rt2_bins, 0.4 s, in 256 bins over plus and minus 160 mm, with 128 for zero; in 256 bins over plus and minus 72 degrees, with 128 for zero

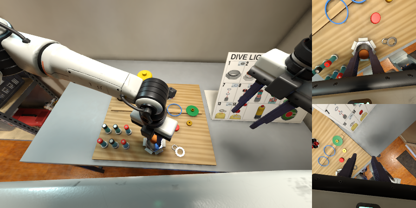R 301 -265 1025, 0 0 -100, -87 -50 0, 49. L 299 -1 869, 0 0 -100, -50 -87 0, 32. Base. Head -2 55. Camera 142 -3 1324, 57 -2 -82, -4 -100 0

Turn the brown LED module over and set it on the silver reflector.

0 128 128 128 128 128 128 156 128 128 126 128 128 128 168 128 128 128 128 128
